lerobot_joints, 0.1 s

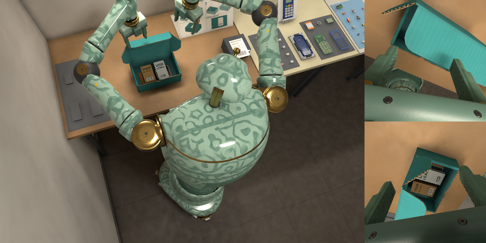R joints 127 16 -111 72 -88 98 -101, 566 -70 1076, 1 11 -99, -86 -51 -6, 92. L joints 110 31 -81 83 146 -128 118, 546 162 1077, -2 -7 -100, 31 -95 6, 75. Torso joints 277. Base. Camera -214 252 2046, 32 -15 -93, -32 -95 4
{"right_j1.pos": 126.9, "right_j2.pos": 15.6, "right_j3.pos": -110.5, "right_j4.pos": 72.1, "right_j5.pos": -88.2, "right_j6.pos": 98.2, "right_j7.pos": -100.5, "right_grip.pos": 83, "left_j1.pos": 109.7, "left_j2.pos": 31.4, "left_j3.pos": -80.8, "left_j4.pos": 83.1, "left_j5.pos": 145.7, "left_j6.pos": -128.4, "left_j7.pos": 117.9, "left_grip.pos": 68, "t1.pos": 276.5, "forward.pos": 0.0, "left.pos": 0.0, "turn_left.pos": 0.0}

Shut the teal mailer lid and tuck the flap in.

{"right_j1.pos": 126.2, "right_j2.pos": 14.9, "right_j3.pos": -110.0, "right_j4.pos": 71.0, "right_j5.pos": -87.9, "right_j6.pos": 97.8, "right_j7.pos": -103.8, "right_grip.pos": 83, "left_j1.pos": 108.1, "left_j2.pos": 34.4, "left_j3.pos": -80.2, "left_j4.pos": 78.1, "left_j5.pos": 145.3, "left_j6.pos": -126.4, "left_j7.pos": 117.1, "left_grip.pos": 72, "t1.pos": 276.5, "forward.pos": -0.1, "left.pos": 0.0, "turn_left.pos": 0.0}
